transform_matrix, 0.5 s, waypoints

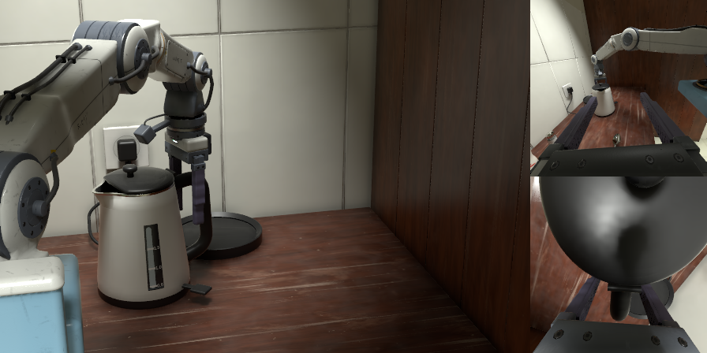R 813 -454 124, -1 2 -100, 93 37 0, 61. L 577 14 327, 19 -98 -7, -98 -19 2, 80. Camera -587 -282 705, 92 -20 -35, -22 -98 -1
right matrix: -0.373 0.928 -0.012 0.813 0.928 0.373 0.019 -0.454 0.022 -0.004 -1.000 0.124; gripper: 0.061
left matrix: 0.031 -0.981 0.193 0.577 -0.065 -0.195 -0.979 0.014 0.997 0.017 -0.070 0.327; gripper: 0.080

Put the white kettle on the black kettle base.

right matrix: -0.373 0.928 -0.010 0.814 0.927 0.373 0.018 -0.454 0.020 -0.002 -1.000 0.115; gripper: 0.021
left matrix: 0.031 -0.981 0.193 0.576 -0.065 -0.195 -0.979 0.014 0.997 0.017 -0.070 0.327
